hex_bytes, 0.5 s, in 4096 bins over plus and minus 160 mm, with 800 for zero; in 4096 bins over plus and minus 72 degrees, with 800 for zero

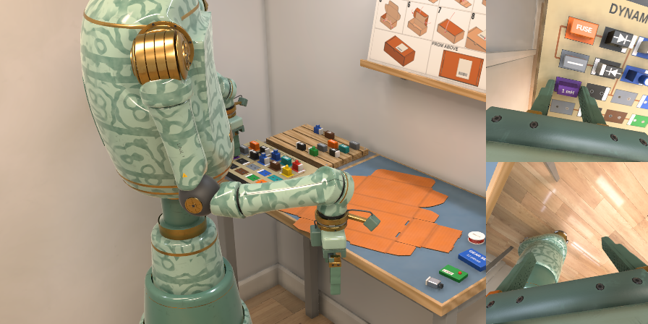R 137 869 1244, 0 100 0, -2 0 -100, 110. L -95 904 1997, 8 100 5, 59 -1 -81, 41. Base. Camera 927, -3 43 90, 100 7 0

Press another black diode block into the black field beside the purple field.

8008008008008008000009068FA6E2800800800A11800800800
